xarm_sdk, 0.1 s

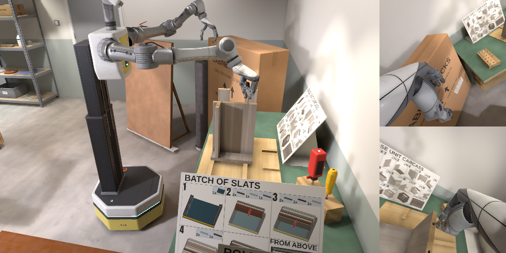R 797 -571 1078, 0 -1 -100, 89 -46 0, 0, tips 17 40 134, 17 60 136, 7 48 70, -11 45 62. L 650 293 1186, -17 0 -98, -97 16 17, 67, tips 12 -9 134, 25 -93 135, 7 -93 136, -12 -93 132. Base. Camera 568 -1710 1509, -3 89 -45, 100 2 -3
right.set_servo_cartesian([796.6, -570.8, 1078.5, 179.9, 0.3, 62.6])
right.set_gripper_position(0)
right.move_thumb(16.8, 40.0, 134.4)
right.move_index(17.3, 59.6, 136.2)
right.move_middle(7.1, 48.1, 70.2)
right.move_ring(-10.6, 45.1, 62.4)
left.set_servo_cartesian([650.4, 293.4, 1186.3, 170.1, -1.6, -99.3])
left.set_gripper_position(553)
left.move_thumb(11.8, -9.2, 133.8)
left.move_index(25.0, -92.9, 135.4)
left.move_middle(6.7, -92.8, 135.5)
left.move_ring(-11.6, -93.3, 131.6)
base.move(0.0, 0.0, 0.0)

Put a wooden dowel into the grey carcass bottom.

right.set_servo_cartesian([796.8, -570.2, 1076.2, 179.8, 0.3, 62.6])
right.move_thumb(17.2, 46.6, 132.2)
right.move_index(18.5, 51.9, 133.8)
right.move_middle(7.1, 48.2, 70.1)
right.move_ring(-10.5, 44.3, 62.8)
left.set_servo_cartesian([650.0, 293.4, 1186.6, 170.1, -1.6, -99.3])
left.move_thumb(12.1, -8.4, 134.2)
left.move_index(25.7, -92.2, 135.4)
left.move_middle(6.7, -92.7, 135.5)
left.move_ring(-11.5, -93.4, 131.6)
